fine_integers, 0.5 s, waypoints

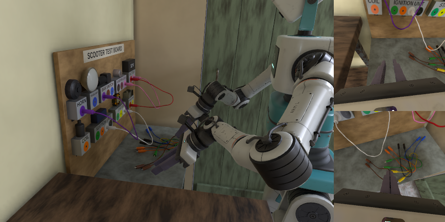R 480 -5 869, 55 -3 -83, -24 -96 -12, 1. L 479 259 855, 73 0 -69, 17 -97 17, 26. Base. Camera 211 958 1320, 31 -89 -33, -94 -33 3
47992,-456,86946,-29343,4125,-8861,82,47914,25902,85463,27826,3470,11955,2632,0,0,0

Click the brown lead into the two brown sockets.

43856,-5432,78315,-30621,4139,-6314,0,47907,25898,85481,27832,3477,11959,2632,23,6,5
